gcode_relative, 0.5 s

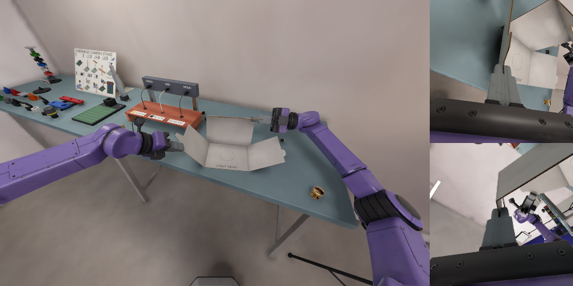R 636 -157 158, 8 100 2, -51 6 -86, 1. L 531 131 101, 52 -60 -61, -10 -75 66, 1. Base. Head 0 42. Camera 134 0 480, 74 0 -67, 0 -100 0

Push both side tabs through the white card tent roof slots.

T1 G91 G1 X0.0 Y0.0 Z0.0 A0.0 B0.0 C0.0 S0.0
T2 G91 G1 X2.5 Y-14.3 Z9.8 A7.2 B-0.7 C0.1 S0.5
